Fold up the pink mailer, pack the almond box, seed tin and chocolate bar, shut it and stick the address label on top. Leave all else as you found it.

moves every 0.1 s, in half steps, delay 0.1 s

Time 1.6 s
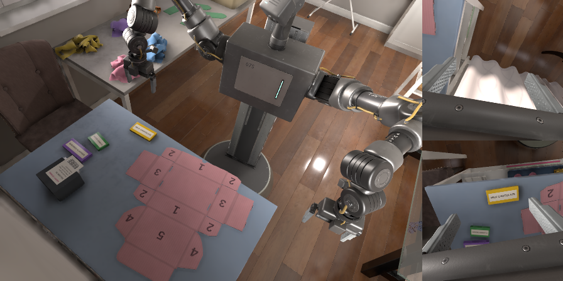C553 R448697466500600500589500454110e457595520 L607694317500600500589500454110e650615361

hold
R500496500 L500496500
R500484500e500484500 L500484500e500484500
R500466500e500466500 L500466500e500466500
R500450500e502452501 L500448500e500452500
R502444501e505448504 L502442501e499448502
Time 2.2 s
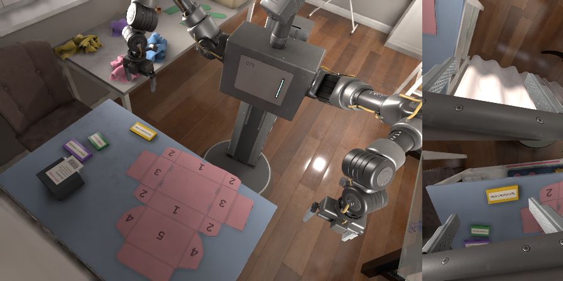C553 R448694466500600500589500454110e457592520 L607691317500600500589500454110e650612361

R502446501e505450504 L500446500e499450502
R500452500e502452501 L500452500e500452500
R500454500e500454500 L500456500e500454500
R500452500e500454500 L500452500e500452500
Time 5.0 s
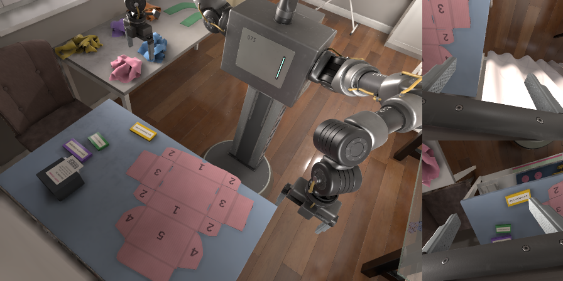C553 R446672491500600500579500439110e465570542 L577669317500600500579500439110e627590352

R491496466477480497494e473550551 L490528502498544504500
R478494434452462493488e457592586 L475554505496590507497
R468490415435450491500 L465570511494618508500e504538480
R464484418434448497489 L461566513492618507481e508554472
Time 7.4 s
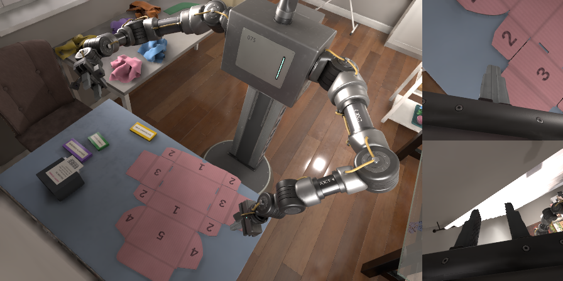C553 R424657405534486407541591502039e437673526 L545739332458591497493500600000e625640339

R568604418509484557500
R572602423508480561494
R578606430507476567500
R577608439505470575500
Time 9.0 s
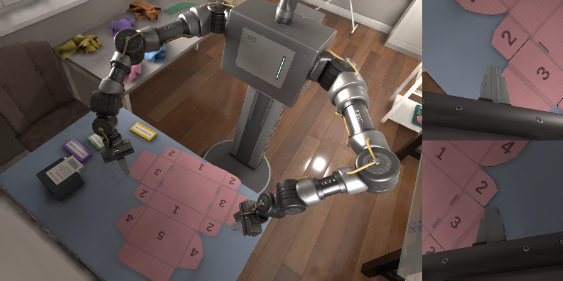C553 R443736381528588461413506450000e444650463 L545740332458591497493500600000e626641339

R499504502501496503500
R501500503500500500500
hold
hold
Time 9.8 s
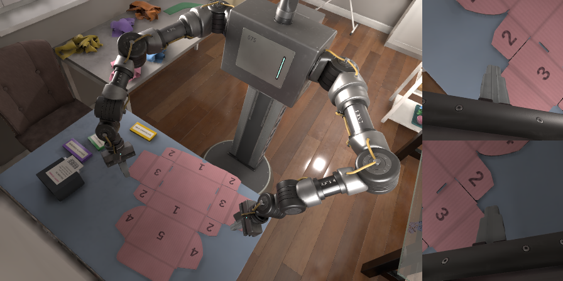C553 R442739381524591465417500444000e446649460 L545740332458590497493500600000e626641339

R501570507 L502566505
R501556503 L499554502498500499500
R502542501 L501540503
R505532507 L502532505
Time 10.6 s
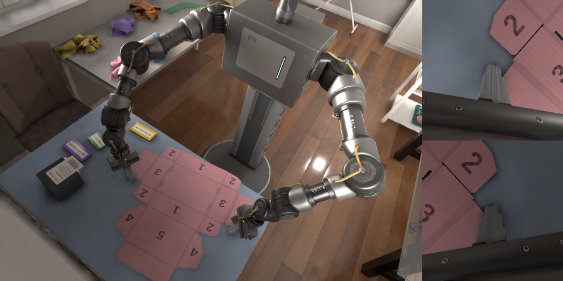C553 R445754386522591464416499446000e445659464 L546754334457590497495501600000e624651340

R543506581504510497500 L521504545503512499500
R541506576504508497500 L521504541504510497500
R538506570503508499500 L519504537504510497500
R534506563503508499500 L516504533504510497500
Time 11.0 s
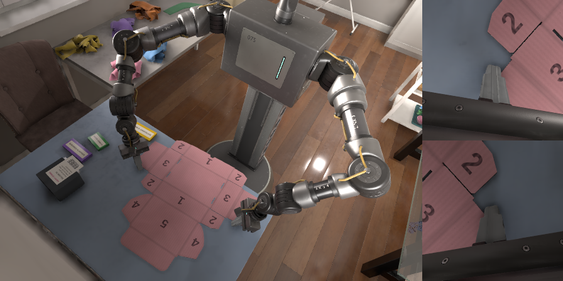C553 R452754400520590462412499452000e437658480 L549754341457590499501501600000e628651340

R532506560504506497500e487498538 L514504533503508499500
R528506553504504497500 L514504530503506499500
R524506544505504498500 L513504527503506499500e512512502
R520506535 L511504522e514516503
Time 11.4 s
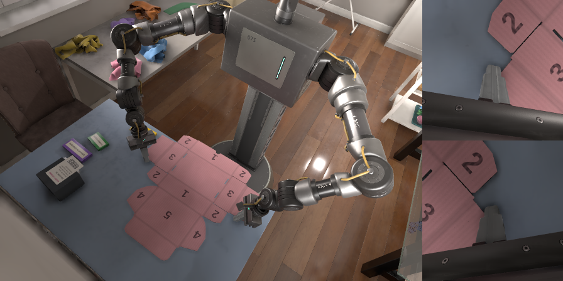C553 R457754409518590460410498456000e434658489 L552754346457590502506501600000e630651340

R515508528504502497500 L509506516501504498500e510516503
R511510522 L507508513
hold
L504510509504502497500
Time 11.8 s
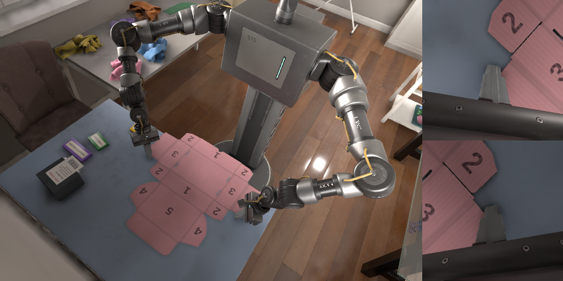C553 R459754413517590460409499458000e433658492 L553754348457590502508502600000e632653340

hold
hold
hold
R526488502492514485500 L482486491509500514500
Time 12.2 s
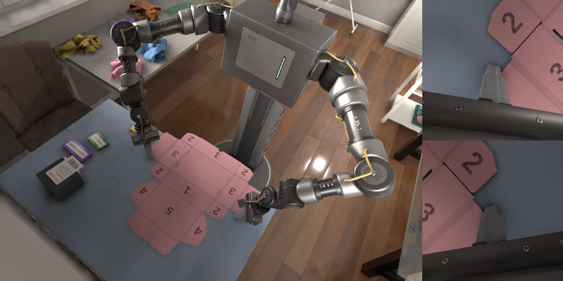C553 R459754414517590460409499458000e433658493 L553754348457590503509501600000e632653340

R548468494483528468500 L461464471515500531500
R569462489469540456500 L439458452519500546500
R581472493463544454500 L438472447519502553500
R590490505463550451500 L437488444517502559500
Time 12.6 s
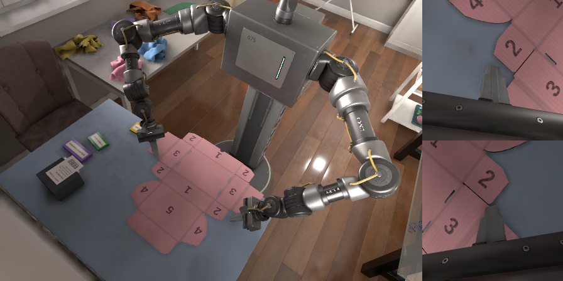C553 R469749413526579444404514475000e433662501 L545749342439579511510493599000e637655341

R597496508464556449500 L436490441513502561500
R603500516470564450500 L439490445508504563500
R606500522476570447500e561614548 L444488448503506563500
R610498524483574441500e580628533 L447484451496504563500
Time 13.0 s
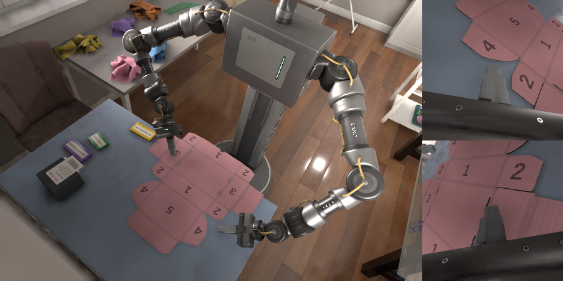C553 R488748415521556420410543506000e438679516 L533747331414548518516490598000e636669344

R610498522489576440500 L452482454492502562500
R608498523492576437500 L469490472494500542500
R604502526494576434500 L488496489497500519500
R595504525493576435500
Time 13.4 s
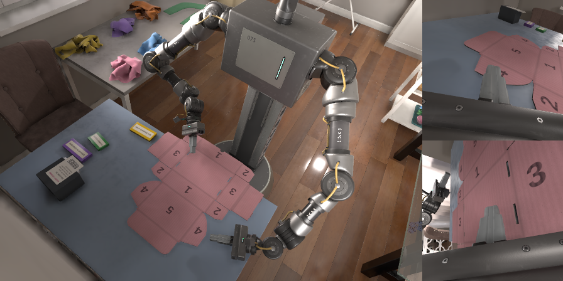C553 R509748419499546411447575539000e457705521 L525744324404518519520500598000e626688353

R592506524494576438500e733622521 L500500500
R588506522496578444500e780598535
R577506521499574450500e793558541
R550506517501552469500e710522530
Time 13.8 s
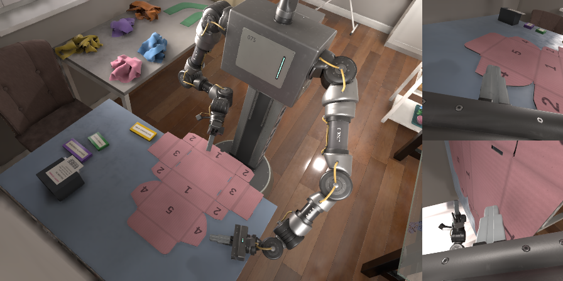C553 R526748423475548416504587549000e499729526 L525744324403518519520500598000e625689354

Re598502511
hold
hold
hold
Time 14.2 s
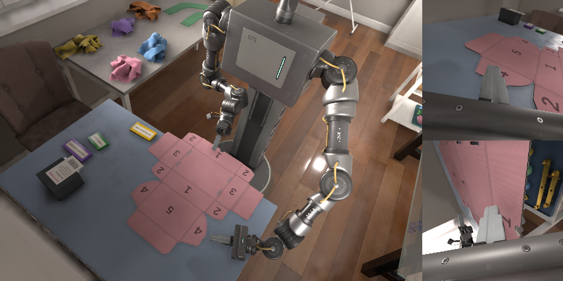C553 R530749425466551421520586547000e526731530 L525744324403518519519500598000e625689354

R507510495500502500500e519500503
R510522489498504499500e531498505
R506528492
R502526496500502500500
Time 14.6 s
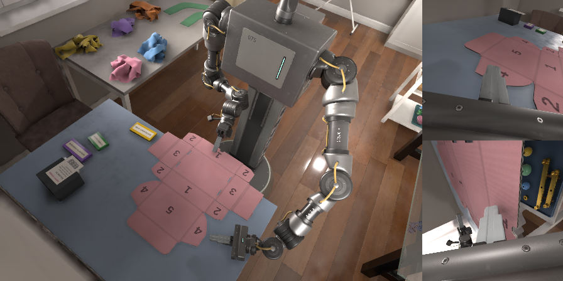C553 R531752423465551422521586547000e529731530 L525744324403517519519500598000e625689354

R498524499
R498522499
R498514499
R498506499501500498500
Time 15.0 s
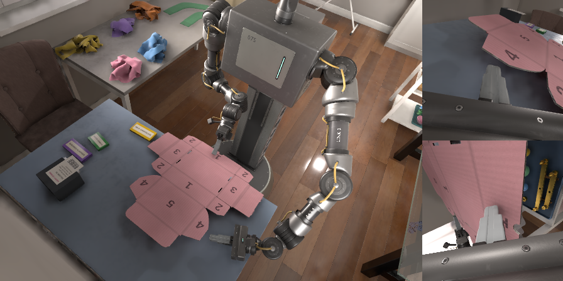C553 R531756423464551422521586547000e529731531 L525744324403518519519500598000e625689354

hold
hold
hold
L475498518500508500500
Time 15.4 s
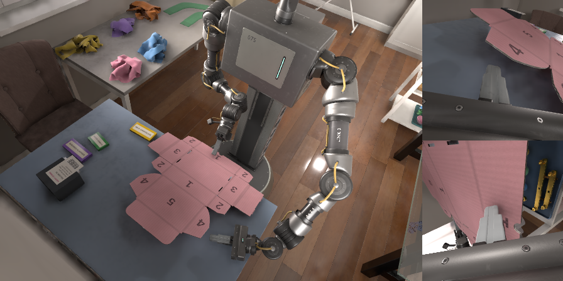C553 R531756423465552422522586547000e528731531 L525744324403518519519500598000e625689354

L447498536500514500500
L429498549500518500500
L429500549500520500500
L430500547500520500500
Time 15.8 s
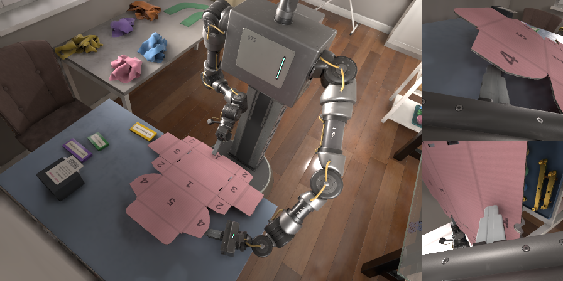C553 R531756423465552422522586547000e528731531 L515744331406517528528500596000e618689354

R500500500 L436500543500518500500
R502494501 L457498529500512500500
R503484499
R494470481
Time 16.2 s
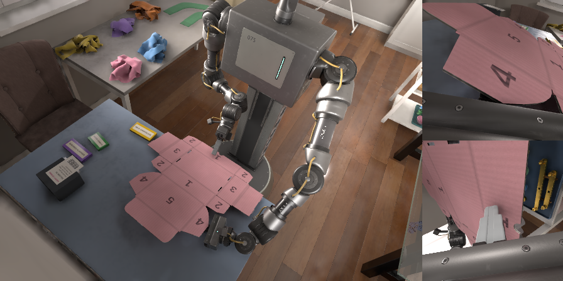C553 R531756423465552422522586547000e528731531 L505744338409517538538500592000e604691358

R481464454
R462464426
R453470409
R449476400
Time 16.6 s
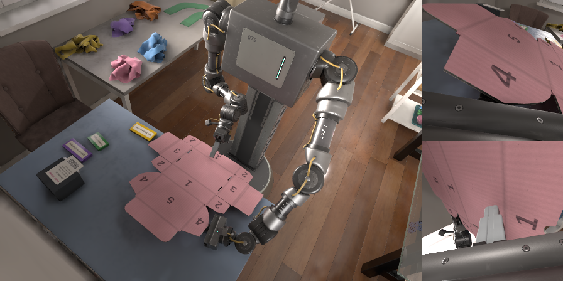C553 R526749413465552422522586547000e529732523 L505744338409517538538500592000e604691358

R449484403e459500411 L500500500
R465510429e457498441
R480534465
R492538489 L498494504497504496500
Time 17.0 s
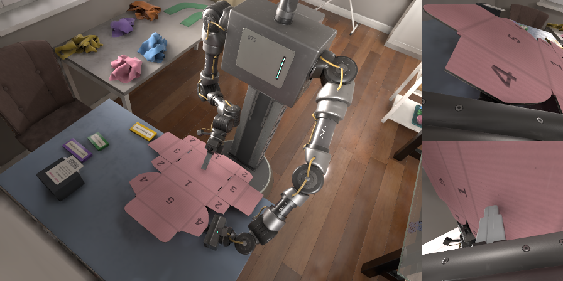C553 R518749397465552422522586547000e523733507 L505744338409517538538500592000e604691358

R496526498 L500486509495508493500
R500518500 L504468509495510493500
L510456515498512495500
L518444521500516496500
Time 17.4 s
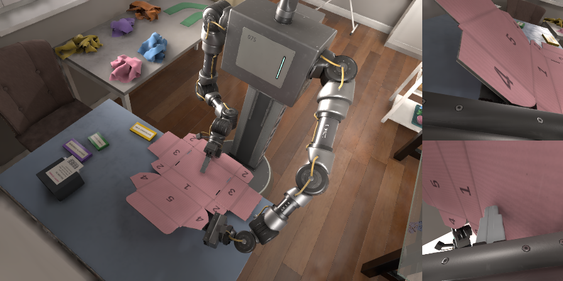C553 R517752396464551422522586546000e520733507 L505740339412521542543501590000e605686355

L524440531498520495500
R501508503 L532440542497522494500
L539444550497526494500
L546456558497528494500
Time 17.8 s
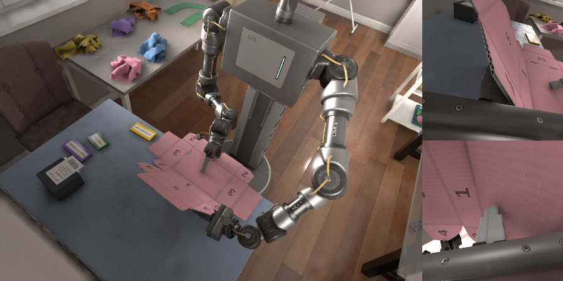C553 R517752396464551422521586546000e520733507 L511729346418525552554500584000e612674347

L551472563495528493500
L553492566495526493500
L555508567495526493500
L550524563495520493500
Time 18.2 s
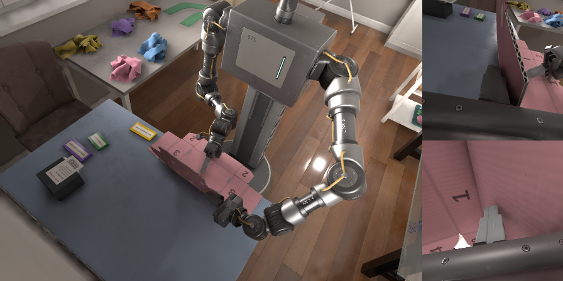C553 R517752396465551422521586546000e520733507 L520724358430530565568500573000e618663343

L544536555493514492500
L535548546491506491500
L524552535491502491500
L518548525489500490500
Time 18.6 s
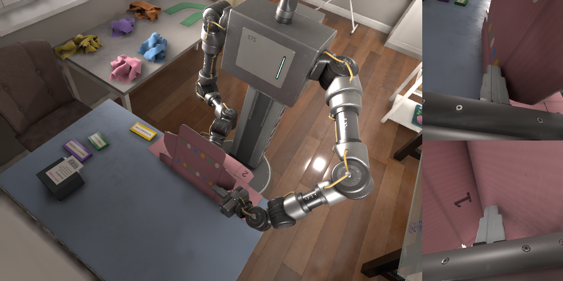C553 R517752396465551422521586546000e520733507 L528731368437537568573500568000e620660342

L516544522489500490500
L511532517489498490500e503498499
L507530517490496488500
L502522513491496491500
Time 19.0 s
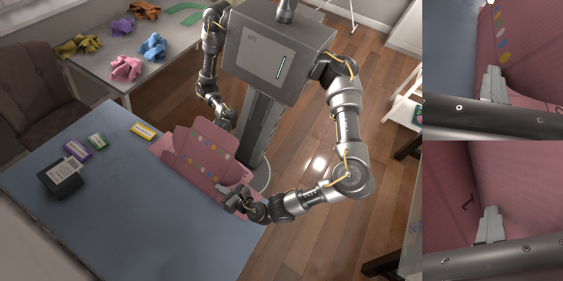C553 R517752396464551422521586546000e520733507 L531738372439545565573500569000e621659342

L503514511492498494500e507496499
L503508508494498494500e509502500
L502506505496498495500e509504500
hold
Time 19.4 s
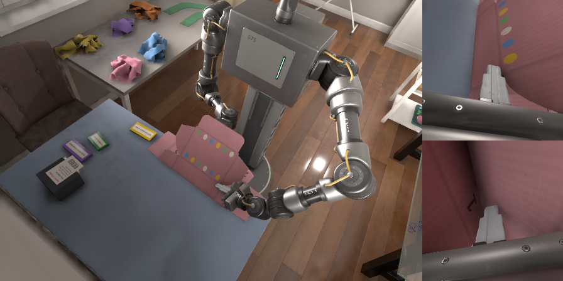C553 R517752396465551422521586546000e520733507 L532740374440551561572500570000e622659341

hold
hold
hold
R499508502
Re495488504 L497502501e496498503
